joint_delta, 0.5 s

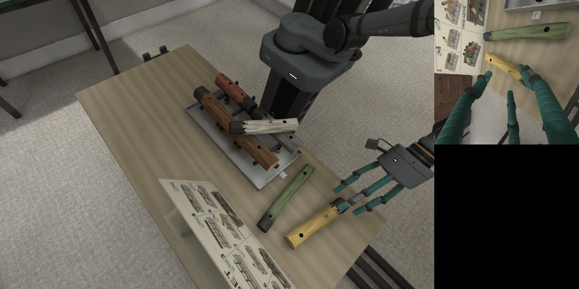R joints -96 26 43 97 -70 53 -45, 360 508 115, 60 -7 -80, -49 -82 -29, 70. Torso joints 746. Base. Camera 771 395 714, -34 -38 -86, -78 63 4

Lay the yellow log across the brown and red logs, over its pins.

R561504563453467456506500 B500500500
